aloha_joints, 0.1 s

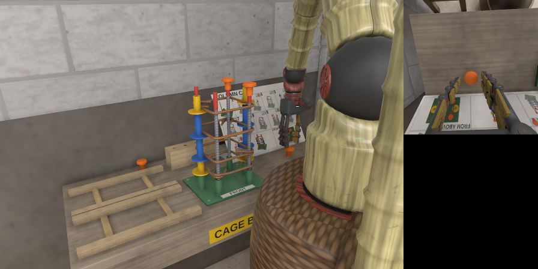R joints 62 40 30 70 0 40 -37, 348 -588 73, 0 0 -100, 42 91 0, 55. Torso joints 224. Base. Camera -25 480 518, 58 -74 -35, -80 -60 -5
[1.076, 0.691, 0.528, 1.228, 0.001, 0.691, -0.639, 0.42, 0.224, 0.000, 0.000, 0.000]

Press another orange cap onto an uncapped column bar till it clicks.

[1.075, 0.691, 0.529, 1.228, 0.000, 0.686, -0.637, 0.42, 0.224, 0.000, 0.000, 0.000]
